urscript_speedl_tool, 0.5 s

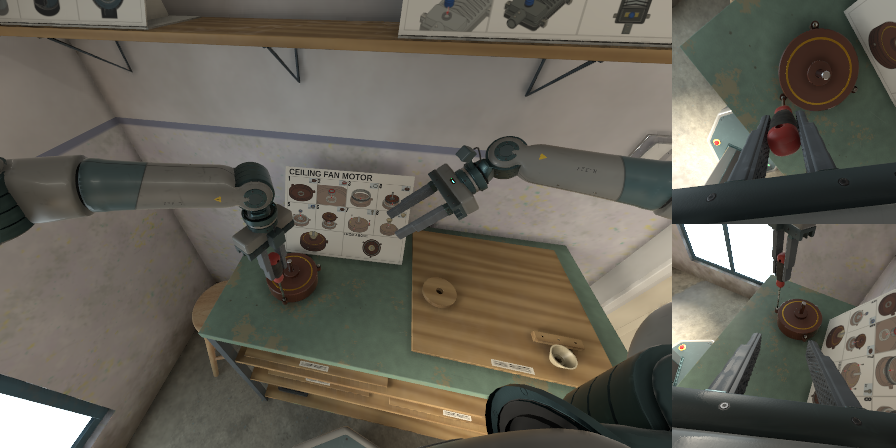R 148 433 441, -78 62 -10, -13 0 99, 60. L -153 537 380, 0 100 0, 59 0 80, 33. Base. Camera 1584, 0 70 71, 100 0 0

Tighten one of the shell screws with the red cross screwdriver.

speedl(in_tool([0.000, 0.000, 0.000, 0.00, 0.00, 0.00]), a=5) # right
rq_move(135) # right
speedl(in_tool([-0.004, 0.000, 0.000, 0.00, 0.00, 2.03]), a=5) # left
rq_move(210) # left
set_base([0.000, 0.000, 0.000])
